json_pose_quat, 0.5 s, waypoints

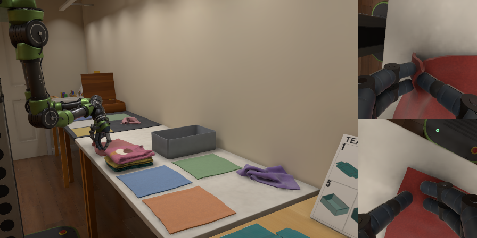R 391 -100 41, -12 -15 -98, -54 84 -6, 10, tips 0 -14 145, 12 12 146, -12 13 146. L 398 88 41, -36 0 -93, 93 13 -36, 1, tips 0 8 143, 12 -10 146, -12 -10 146. Base. Camera 2 -1717 538, 47 86 -21, 88 -48 -3
{"right": {"position": [0.391, -0.100, 0.041], "rotation": [0.078, 0.277, -0.956, 0.056], "gripper": 0.010, "thumb": [0.000, -0.014, 0.145], "index": [0.012, 0.012, 0.146], "middle": [-0.012, 0.013, 0.146]}, "left": {"position": [0.398, 0.088, 0.041], "rotation": [0.138, -0.650, -0.738, 0.120], "gripper": 0.001, "thumb": [0.000, 0.008, 0.143], "index": [0.012, -0.010, 0.146], "middle": [-0.012, -0.010, 0.146]}, "base": [0.000, 0.000, 0.000]}

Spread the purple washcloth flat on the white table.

{"right": {"position": [0.387, -0.103, 0.043], "rotation": [0.066, 0.280, -0.957, 0.045], "gripper": 0.024, "thumb": [0.000, -0.021, 0.146], "index": [0.012, 0.020, 0.146], "middle": [-0.012, 0.020, 0.147]}, "left": {"position": [0.389, 0.089, 0.043], "rotation": [0.109, -0.654, -0.742, 0.095], "gripper": 0.024, "thumb": [0.000, 0.021, 0.145], "index": [0.012, -0.020, 0.147], "middle": [-0.012, -0.020, 0.147]}}
